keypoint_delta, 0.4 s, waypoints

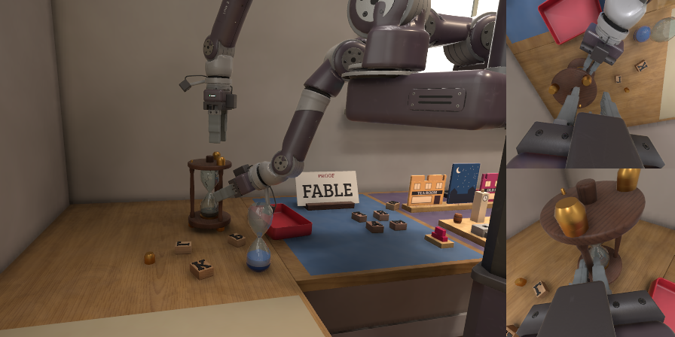R -82 259 857, -77 50 41, 47 0 88, 12. L -91 97 849, 0 100 0, -21 0 -98, 42. Base. Camera 365, 1 21 98, 100 -3 0

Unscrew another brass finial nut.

R500501501506500509494500488 L508528510477500510522500490 B500500500
